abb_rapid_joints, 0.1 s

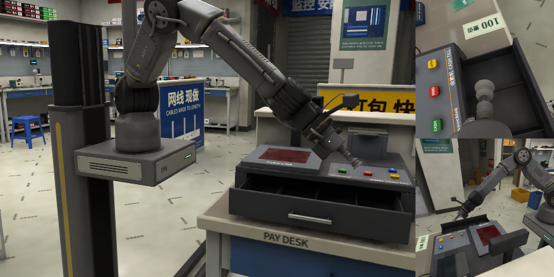R joints 40 43 32 96 67 -7 91, 699 -154 130, 75 -7 -66, -9 -100 0, 40. Torso joints 454. Camera 675 -902 327, -38 90 -20, 92 39 0
MoveAbsJ [39.6,43.3,32.1,95.8,66.5,-7.4,91.0], vmax, fine, tool0;
g_MoveTo 40.0;
Set_torso [454.2];

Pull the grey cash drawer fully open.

MoveAbsJ [45.0,43.0,36.8,99.3,63.1,-12.7,95.6], vmax, fine, tool0;
